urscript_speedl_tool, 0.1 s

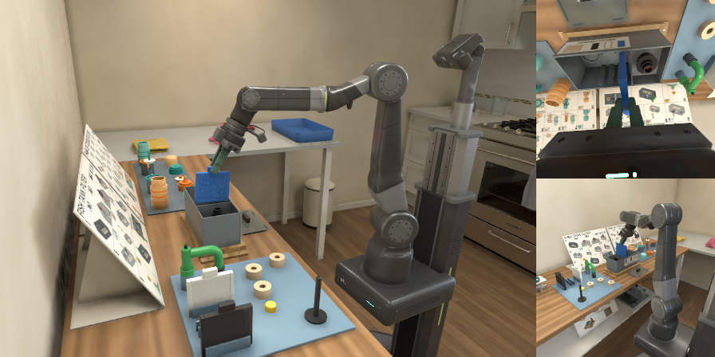R -149 347 1046, -45 87 -20, 40 -1 -92, 11. Base. Camera 573, 1 34 94, 100 -3 0

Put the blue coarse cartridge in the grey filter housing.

speedl(in_tool([-0.001, 0.001, 0.044, 0.02, 0.22, -0.04]), a=5)
rq_move(254)
set_base([0.000, 0.000, 0.00])
